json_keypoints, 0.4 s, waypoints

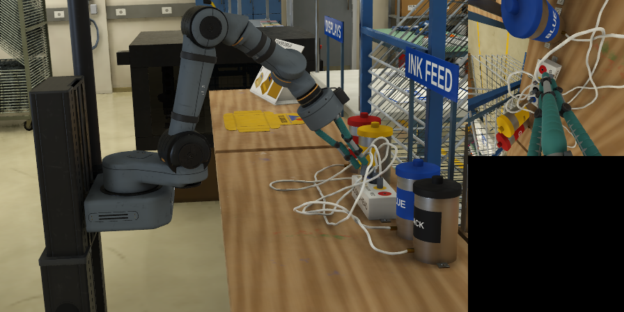R 629 6 156, 59 0 -81, -40 -87 -29, 11. Base. Camera 251 -1712 636, 4 97 -25, 100 -5 -3
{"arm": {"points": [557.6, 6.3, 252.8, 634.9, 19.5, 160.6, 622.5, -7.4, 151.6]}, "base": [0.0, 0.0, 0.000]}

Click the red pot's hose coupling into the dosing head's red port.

{"arm": {"points": [596.0, 24.3, 227.6, 678.4, 34.1, 140.4, 671.1, 16.7, 133.8]}}
